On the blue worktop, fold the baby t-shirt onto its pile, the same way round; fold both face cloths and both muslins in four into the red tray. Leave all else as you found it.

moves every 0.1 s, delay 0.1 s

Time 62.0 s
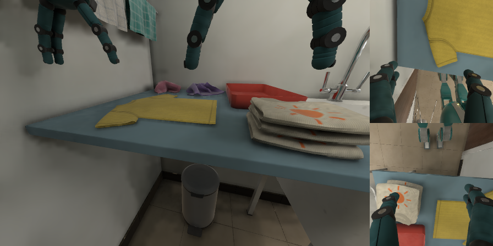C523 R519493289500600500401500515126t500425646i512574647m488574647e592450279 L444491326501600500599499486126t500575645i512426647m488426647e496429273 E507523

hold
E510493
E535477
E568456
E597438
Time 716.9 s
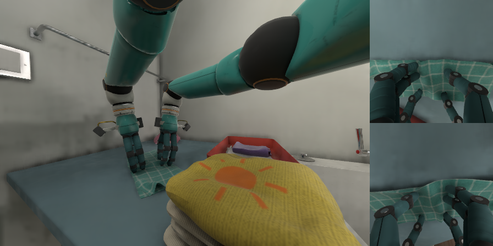C503 R481533349484598488544496411047t500467646i512534647m488529647e532476295 L464534339519598505456505590046t500532646i512467646m488471647e492461275 E497503

Rt500505500i500495500m500495500 Lt500495500i500504501m500506500
Rt500505500m500495500 Lt500495500i500504501m500505500
Rt500505500i500495500m500495500 Lt500495500i500504501m500506500
Rt500505500i500495500m500495500 Lt500495500i500505500m500506500
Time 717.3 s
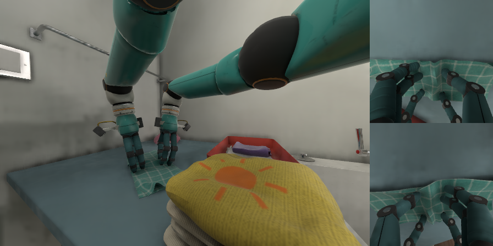C503 R481533349484598488544496411040t500471646i512532647m488524647e532476295 L464534339519598504456505590038t500528646i512469647m488476647e492461275 E497503

Rt500505500m500495500 Lt500495500i500505500m500506500
Rt500505500i500495500m500495500 Lt500495500i500505500m500506500
Rt500505500i500495500m500495500 Lt500495500i500505500m500506500
Rt500505500m500495500 Lt500495500i500505500m500506500
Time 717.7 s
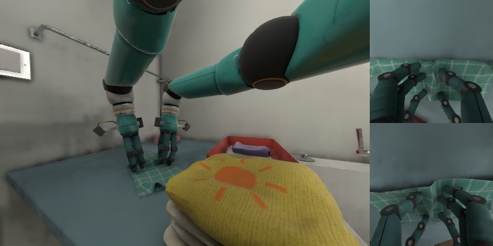C503 R481533349484598488544496411030t500477646i512530646m488518647e532476295 L464534339520598504456505590026t500521646i512472647m488484647e491461275 E497503

Rt500505500i500500501m500495500 Lt500495500i500505500m500506500
Rt500505500i500501500m500495500 Lt500495500i500505500m500506500
Rt500505500m500495500 Lt500495500i500500501m500506500
Rt500505500m500494500 Lt500495500i500499500m500506500
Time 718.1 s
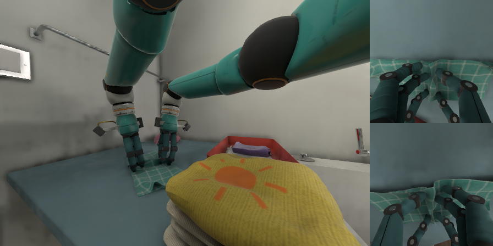C503 R481533349485598488544496410023t500481646i512529646m488513647e532476295 L464534339520598504456505590017t500516646i512475646m488489647e491461275 E497503

Rt500505500m500494500 Lt500495500m500506499
Rt500505500m500494500 Lt500495500m500506499
Rt500506499m500493499 Lt500495500m500506500
Rt500506499m500493499 Lt500494500
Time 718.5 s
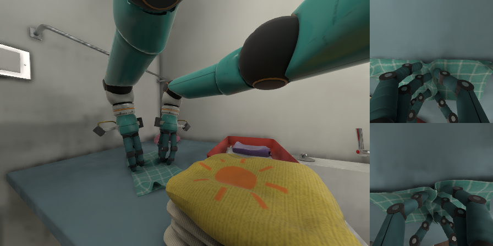C503 R481533349484598488544496411017t500486646i512530646m488509648e532476295 L464534339520598504456505590010t500512646i512474646m488495647e491461275 E497503

Rt500506500m500492499 Lt500494499
Rt500506500m500497499 Lt500492497i500504500m500507497
Rt500506498i500497500m500493497 Lt500481490i500514497m500517492
Rt500518491i500486497m500483492 Lt500471482i500522493m500525486
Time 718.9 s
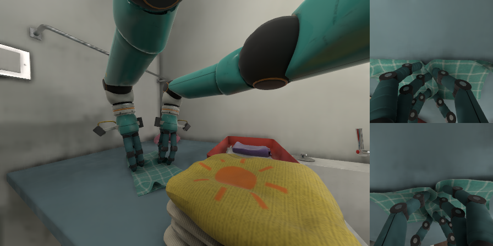C503 R481533349484598488545496411012t500489647i512529646m488507648e532476295 L464534339519598505456504590006t500509646i512477646m488496648e492461275 E497503

Rt500527484i500478494m500475487 Lt500469480i500522492m500527484
Rt500528482i500477493m500473485
Rm500472485
hold
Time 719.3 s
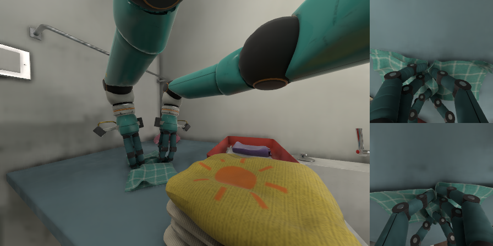C503 R481533349484598488545496411000t500497643i512516643m488506648e532476295 L464534339520598505456504590000t500508646i512484644m488496648e492461275 E497503

Rt500523485
Rm500471484
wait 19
R501499501 L500498500
R501493501 L500492500
R500485501501500500500 L499485500501500501500
R500478500t500521487i500492497m500472485 L499479499t500475485i500510496m500523487
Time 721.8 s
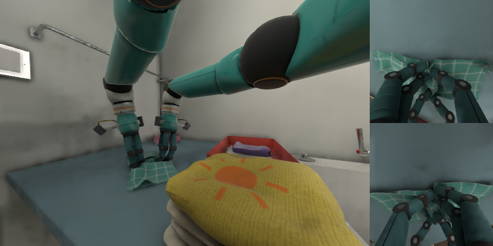C503 R481531349484598488545496411000t500498642i512513643m488506648e533474295 L465532339519598505456504590000t500508646i512485644m488496648e492459274 E497503

R501475499501500500500t500515491i500497499m500477488 L500477499501500501500t500480489i500505498m500519490
R501476500501500501500t500510496i500501501m500481492 L500477500t500485493i500502500m500515493e501485495
R500477500501500501500t500509496i500502501m500483492 L500477500501500500500
R500477500 L500477500501500500500
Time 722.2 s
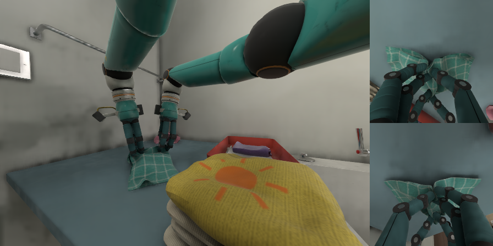C503 R481520349484598489545498411000t500498643i512514643m488506649e536469296 L465522339518598507456502590001t500508646i512483645m488496648e493454272 E497503

R500477500501500500500 L500477500501500501500
R500476500501501501500i500499500 L500476500
R500477500502501501500e506485500 L500476500501500501500t500484492
R500477499502502501500 L500477500502501501500
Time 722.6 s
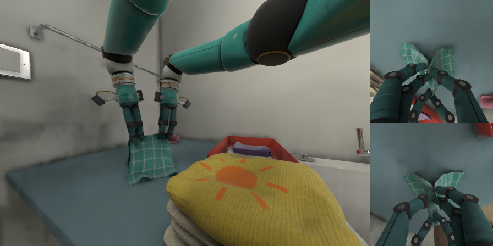C503 R481511349483598491544499410000t500498643i512515644m488506649e536465295 L464512339518598508456501590002t500508646i512483645m488496648e493451271 E497503

R501477499502503501500 L500477500503502501500
R501477500502503501500 L500477501503503501500
R502477500503503501500 L500476502503503501500
R502477500503503502500 L500477502502503501500e498488497
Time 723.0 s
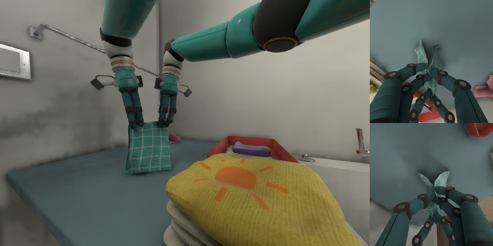C503 R481501349481598495541503409000t500498643i512515644m488506649e539460295 L464502339516598511458496591002t500508646i512483645m488496648e494447269 E497503

R502477500503503502500 L500477503502503501500e498488497
R502477500503504501500e504493500 L500477503503502501500e498489497
R501482500502503501500e504491500 L500482502502502501500e500492497
R501489500501502501500 L500489502501501501500e499494497
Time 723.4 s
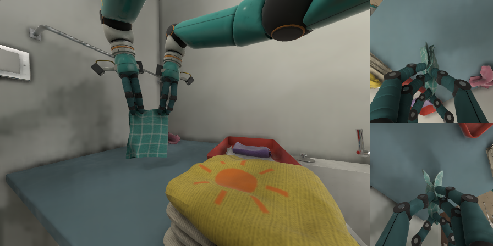C503 R482491349479598501536509407000t500498643i512515644m488506649e542456295 L464492341515598515462492592002t500508646i512483645m488496648e493442268 E497503

R501492500 L500492502501501501500e499496499
hold
R500501500
hold
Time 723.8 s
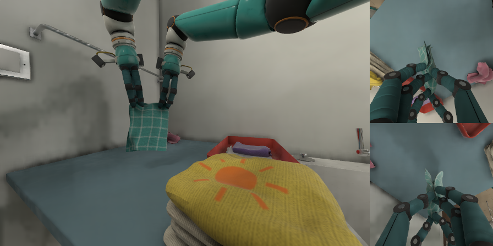C503 R482487349478598502535510407000t500498643i512515644m488506649e543453295 L465488341514598516464490593002t500508646i512483645m488496648e492440267 E497503

hold
hold
hold
R500500500
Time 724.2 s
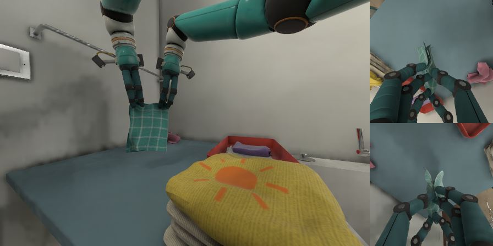C503 R482487349478598502535510407000t500498643i512515644m488506649e543453295 L465488341515598516464490593002t500508646i512483645m488496648e492440267 E497503

hold
hold
hold
hold
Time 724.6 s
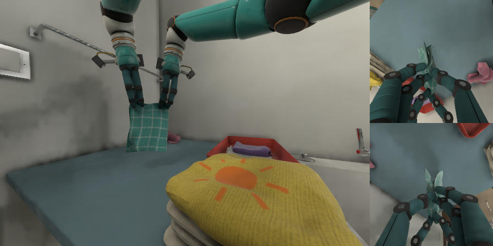C503 R482487349478598502535510407000t500498643i512515644m488506649e543453295 L465488341515598516464490593002t500508646i512483645m488496648e492440267 E497503

hold
hold
hold
hold
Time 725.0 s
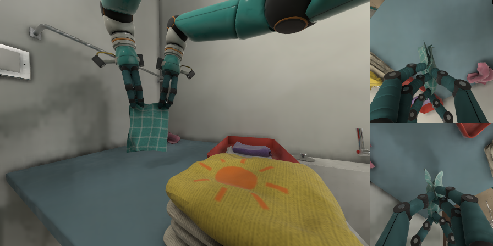C503 R482487349478598502535510407000t500498643i512515644m488506649e543453295 L465488341515598516464490593002t500508646i512483645m488496648e492440267 E497503

hold
hold
R500496500502502500500 L499496502502502500500
R501490501504505501500 L499491504504504501500
R502484501505508502500 L499484506505507502500
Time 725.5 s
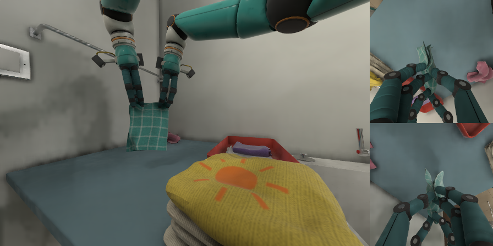C503 R482485349478597506531513406000t500498643i512515644m488506649e545452295 L464487342515597518467487593002t500508646i512483645m488496648e492440267 E497503

R502482501506510503500 L499481508506509502500
R501484501506509502500 L499483507506507502500
R501488501504507501500 L499489505505505502500
R501493501502504501500 L499494503
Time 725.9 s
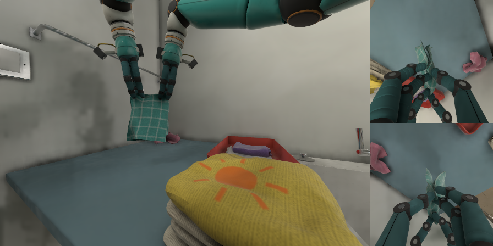C503 R483479350477596516520520404000t500498643i512515644m488506649e549450295 L464480345514596524476480595002t500508646i512483645m488496648e491438267 E497503

hold
hold
R500501500
hold
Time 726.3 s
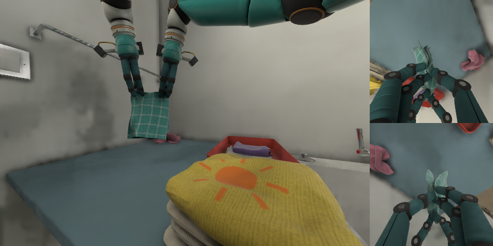C503 R483478350477596517517521404000t500498643i512515644m488506649e550449295 L464479346514596525478478595002t500508646i512483645m488496648e491437267 E497503

hold
hold
hold
hold
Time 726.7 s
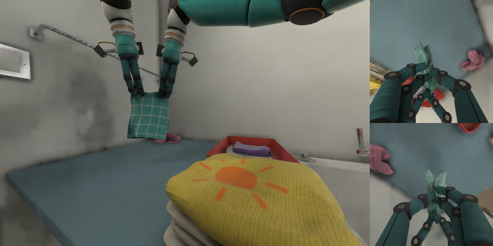C503 R483478350477596517518521404000t500498643i512515644m488506649e550449295 L464479346514596525478478595002t500508646i512483645m488496648e491437267 E497503

hold
L500500500
B500500494
B500501481
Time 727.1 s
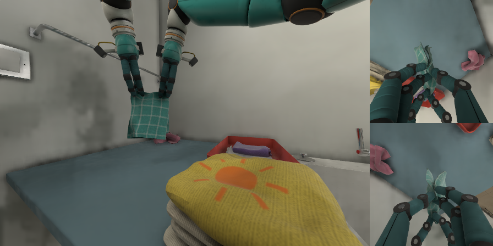C503 R483478350477596517518521404000t500498643i512515644m488506649e550449295 L464479346514596525478478595002t500508646i512483645m488496648e491437267 E497503

Rt500509496 B501502466
B501503452
B501504441
Rm500482492 B501504433
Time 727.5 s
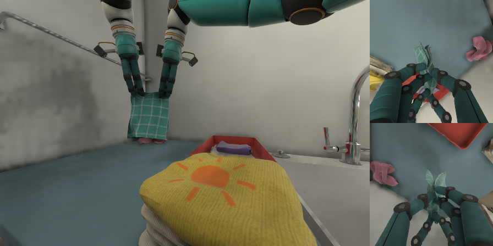C503 R483478350477596517518521404000t500498643i512515644m488507649e548449296 L464479346514596525478478595002t500508646i512483645m488496648e490437266 E497503

B502504430
B502504430
Rt500510495 B501503433
B501503440
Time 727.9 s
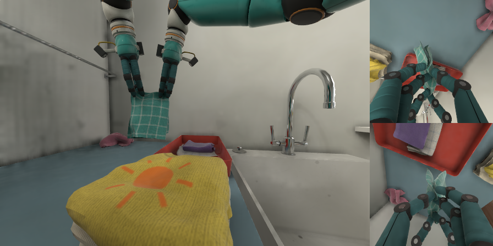C503 R483478350476596517517521404000t500498643i512515644m488507649e548449296 L464479346514596525478478595002t500508646i512483645m488496648e490437266 E497503

Ri500498499 B501503451
Lt500482491i500506498m500517491 B501502464
Lt500479489i500509497m500520490 B500501479
Lt500478488m500520489
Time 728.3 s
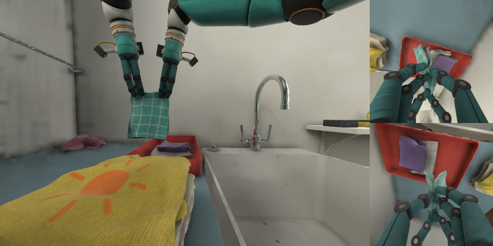C503 R483478350476596517518521404000t500499643i512515644m488507649e550449295 L464479346514596525478478595001t500507646i512483645m488495648e491437267 E497503

Lt500484493i500504499m500516493
hold
hold
Lt500484492m500516492
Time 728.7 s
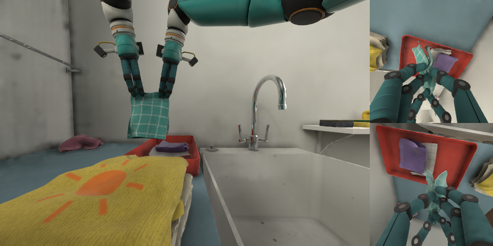C503 R483478350477596517518521404000t500499643i512515644m488507649e550449295 L464479346514596525478478595001t500507646i512483645m488495649e491437267 E497503

Li500505498
hold
hold
hold
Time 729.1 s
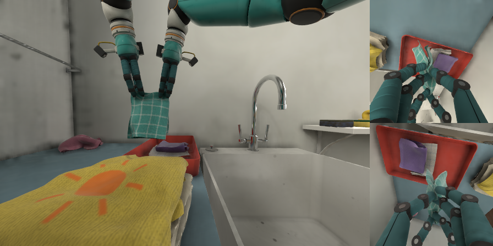C503 R483478350477596517518521404000t500499643i512515644m488507649e550449295 L464479346514596525478478595001t500507646i512483645m488495649e491437267 E497503

hold
hold
hold
hold
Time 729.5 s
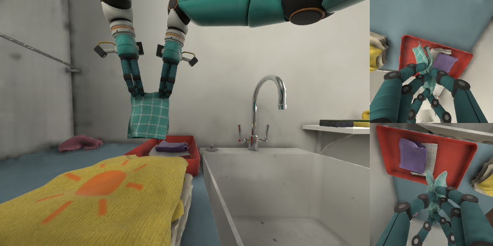C503 R483478350477596517518521404000t500499643i512515644m488507649e550449295 L464479346514596525478478595001t500507646i512483645m488495649e491437267 E497503

hold
hold
hold
hold
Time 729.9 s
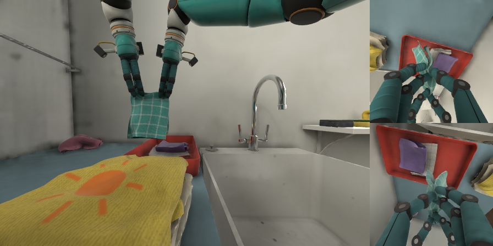C503 R483478350477596517518521404000t500499643i512515644m488507649e550449295 L464479346514596525478478595001t500507646i512483645m488495649e491437267 E497503

R504500505502502500500 L504500507502502500500
R509500511504504500500 L508500515504503501500
R514501519506506501500 L512501524506505501500
R516502525508508502500 L515502530508506501500
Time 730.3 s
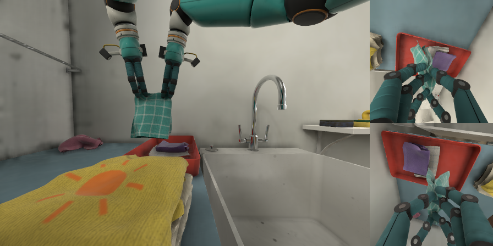C503 R486478355477595524512527404000t500499643i512515644m488507649e553449295 L467479352515594530482473595001t500507646i512483645m488495649e490439268 E497503

R515502527509508502500 L514502533509507501500t500482491i500506498m500518491
R514502528509508501500 L513503534509507501500t500480489i500508497m500520490
R511503529509507501500 L511503535509506501500t500477486i500511496m500522488e487504512
R509504530508506500500 L508504535508505500500t500474484i500513495m500524486
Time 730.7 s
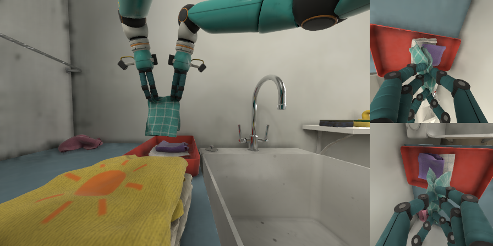C503 R492479366479591537502538407000t500499643i512515644m488507649e556451296 L473480364517591538491463592001t500507646i512483645m488495649e487441272 E497503

R508505531507506500500 L507505536508504500500t500472482i500515494m500526485
R506506531507505500500 L506507535507504500500t500470480i500516493m500529483
R505505527506504500500t500512494i500496499m500480490 L504507529506503500500
R503504519504503500500t500511494i500497499m500481490 L502505521505502500500
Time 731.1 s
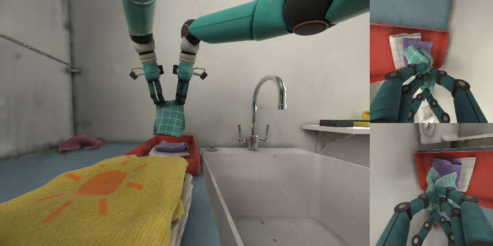C503 R496482380483586548494547412000t500499643i512515644m488507649e551453296 L477483381520586547497453588000t500506646i512484644m488495648e477446281 E497503

R501501510t500509495i500498499m500482491 L501502511
Li500516494
Lt500472482i500514495m500527485
Lt500477487i500509497m500523488
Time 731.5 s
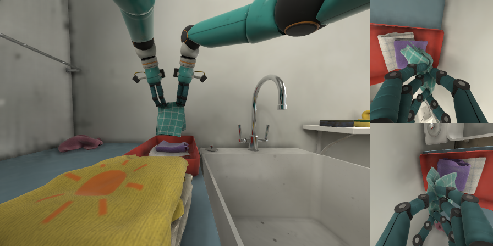C503 R496482383483585549493549413000t500499643i512515644m488507649e548453296 L477484384520585549498451587000t500506646i512484644m488495648e475447282 E497503

R501501500i500498500 Lt500483492i500505499m500518492
Lt500485492i500504499m500517492
Li500504499
Lt500484492
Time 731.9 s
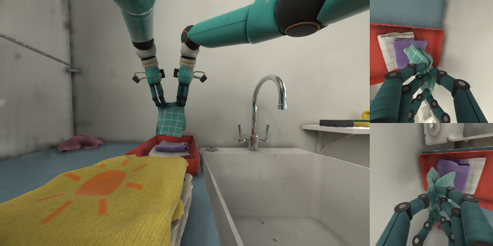C503 R496482383483585549493549413000t500499643i512516644m488507649e548453296 L477484384520585549498451587001t500507646i512483645m488494649e475447282 E497503

hold
hold
hold
hold
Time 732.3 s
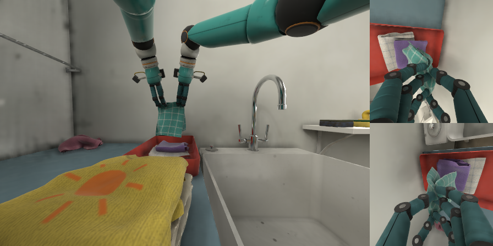C503 R496482383483585549493549413000t500499643i512515644m488507649e548453296 L477484384520585549498451587001t500507646i512483645m488494649e475447282 E497503

hold
hold
hold
hold
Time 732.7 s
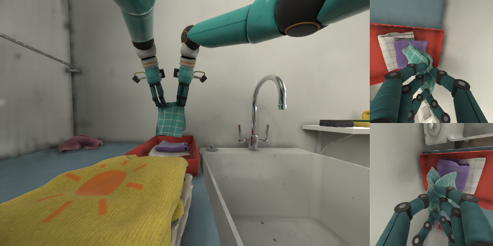C503 R496482383483585549493549413000t500499643i512515644m488507649e548453296 L477484383520585549498451587001t500507646i512483645m488494649e475447282 E497503

hold
hold
hold
hold
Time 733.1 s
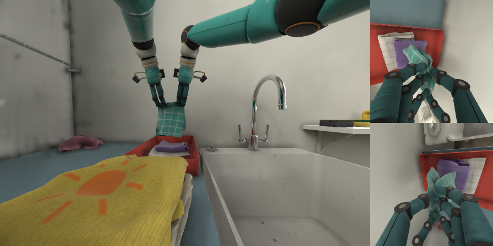C503 R496482383483585549493549413000t500499643i512515644m488507649e548453296 L477484383520585549498451587001t500507646i512483645m488494649e475447282 E497503

hold
hold
hold
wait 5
R500501506501500500500 L499501506
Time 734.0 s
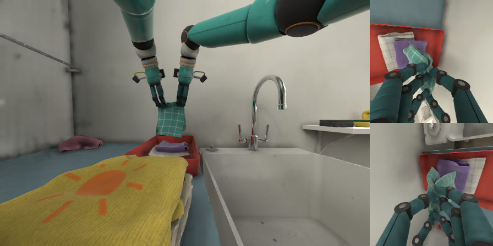C503 R496482383483585549493549413000t500499643i512515644m488507649e548453296 L477484383520585549498451587001t500507646i512483645m488494649e475447282 E497503

R500502511502500500500 L499503511501500500500
R499506515502500500500 L499508515502500500500t500483491i500506498m500518491
R500510517503501500500 L500511516503500500500t500484492i500505498m500517492
R501514514 L500514514t500481490i500507498m500519491
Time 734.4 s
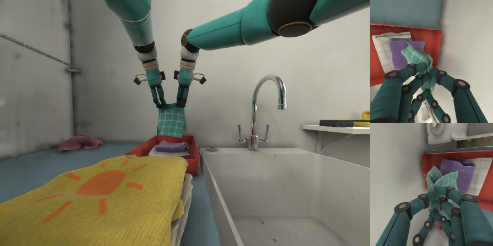C503 R496484388483584551493551414000t500499643i512515644m488507649e541455295 L477486388520584550498449586001t500507646i512483645m488495649e468450286 E497503

R501516509 L500516509502500500500t500482491i500506498m500518491
R500515501 L499515501t500483491
R500512493t500511495i500497499m500481491 L500513493500500500500t500484492i500505498m500517492
R501509484t500513493i500494498m500478489e537505507 L501508485499500500500e525494487
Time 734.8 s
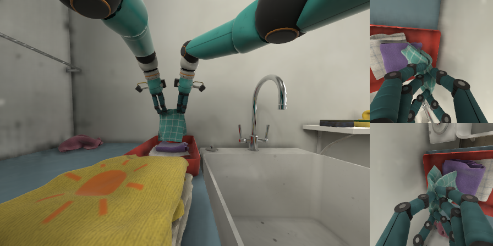C503 R496490391484583553492552415000t500499643i512515644m488507649e541457295 L477492391520583552498447585001t500507646i512483645m488494649e469453287 E497503

R501507478499500501500t500516490i500492497m500476487e537502505 L501505479
R501506476t500519488i500489496m500473485 L500503477499500500500
R500504477498499500500t500521486i500488495m500471484 L499503478498500500500
R500504479t500520487m500472485 L499503479
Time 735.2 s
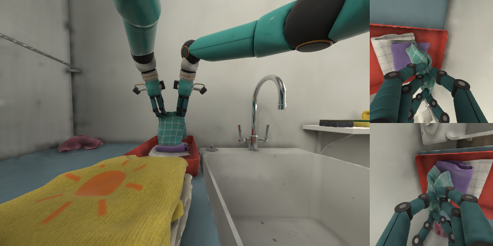C503 R496493383483583553492552415000t500500643i512514644m488507650e555459297 L477494383520583551498448585001t500507646i512483645m488494649e480451281 E497503

R499502479498500500500t500516490i500493497m500476487 L499502479498500501500
R500502479t500515491i500494498m500476488 L500502479
R500502479498500500500t500510495i500499500m500481491 L500502480499500500500
R500503479t500509495 L499503480498500500500
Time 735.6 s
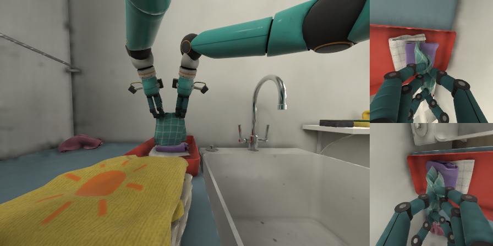C503 R496494373483585551492550414000t500499643i512514644m488507650e564460297 L476496373520585549498450587001t500507646i512483645m488494649e490449273 E497503

R499504480498500500500 L499503480498500500500
R500504484 L500504484498500500500
R500502489498500500500 L500503489
R500501494 L500502494
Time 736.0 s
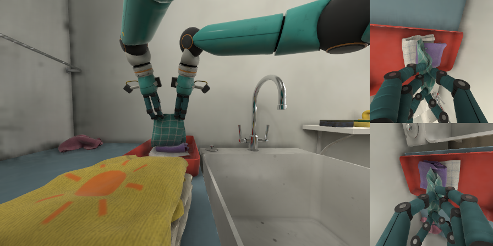C503 R496496365484586549492548413000t500499643i512515644m488507650e568460297 L476497365520586547498452588001t500507646i512483645m488494649e495449269 E497503

hold
hold
hold
hold
R500502496 L499501496499500500500
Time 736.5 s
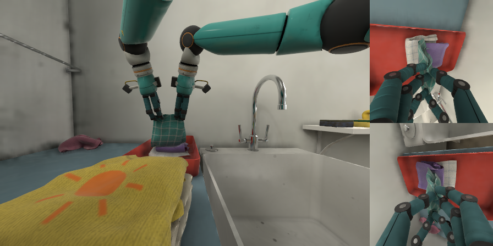C503 R495496364483586548492547412000t500499643i512515644m488507650e568460297 L476498364520586547498452588001t500507646i512483645m488494649e495449269 E497503

R500504492499499500500e505498499 L499503492
R500506488498499500500 L500506488498500500500e506498493
R500507485497500501500 L500508485497500500500e506497493
R500509484497500500500 L500509484497500500500
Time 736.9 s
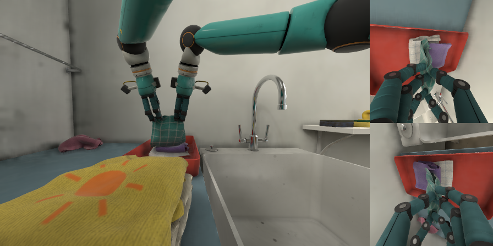C503 R495498361483587547493546412000t500499643i512515644m488507650e570460297 L476499361520587546498454589001t500507646i512483645m488494649e496449267 E497503

R499511484497500500500 L500510484497500500500
R499510484497500500500 L499509484497501501500
R499511484496500500500 L499512484496501501500
R499511485495499500500 L499512486495500500500e503499496
